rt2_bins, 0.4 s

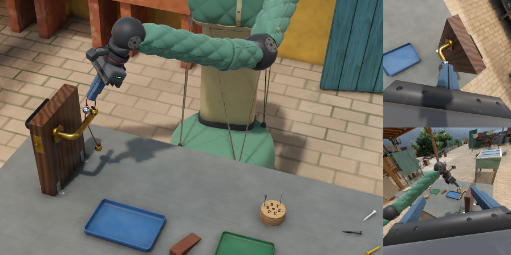R 622 -362 533, 89 41 -22, 43 -90 4, 110. L 980 -267 310, 25 -47 -85, -77 -63 12, 1. Camera 2220 232 1277, -76 -13 -63, -19 98 2

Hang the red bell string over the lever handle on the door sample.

0 128 128 128 128 128 128 0 135 169 77 126 130 113 255
